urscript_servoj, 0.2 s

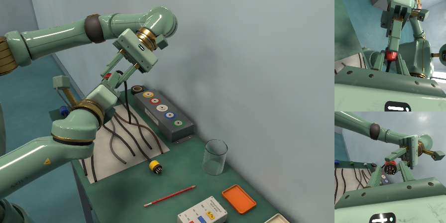R joints 97 0 -85 67 -20 46 40, 465 243 1189, -28 96 0, 68 20 70, 48. L joints 108 60 -83 79 -68 121 -63, 463 263 1192, -29 -82 -49, -68 -19 71, 30. Torso joints 301. Camera 822 -233 1525, -31 75 -58, 92 40 3
servoj([1.6889, -0.0046, -1.4840, 1.1760, -0.3555, 0.7972, 0.6902]) # right
rq_move(143) # right
servoj([1.8903, 1.0498, -1.4471, 1.3787, -1.1858, 2.1086, -1.0910]) # left
rq_move(184) # left
set_torso([0.301])

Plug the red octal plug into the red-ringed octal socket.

servoj([1.6879, 0.0381, -1.4822, 1.2080, -0.3580, 0.8096, 0.6873]) # right
servoj([1.8910, 1.0491, -1.4471, 1.3788, -1.1861, 2.1089, -1.0897]) # left
rq_move(255) # left
